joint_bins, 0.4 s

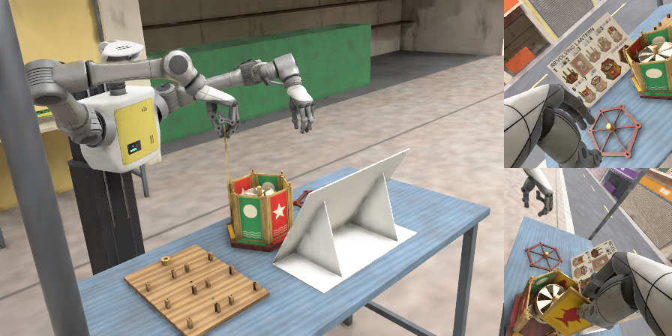R joints 123 76 -103 105 111 -50 17, 663 -231 350, 3 1 -100, 82 57 3, 0, tips 17 40 134, 25 56 136, 7 55 136, -12 44 64. L joints 87 62 -65 99 86 -64 24, 725 179 252, 0 0 -100, -82 57 0, 40, tips 14 -23 134, 26 -78 135, 7 -79 135, -11 -43 71. Torso joints 590. Base. Camera 1340 -1319 728, -45 82 -36, 89 46 -7

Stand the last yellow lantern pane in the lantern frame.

117 127 129 141 121 142 126 1 128 128 128 128 128 128 128 128 128 128 128 128 128 128 128 128 128 128 128 98 128 128 128 128 128 128 128 128 128 128 128 128 128 128 128 128
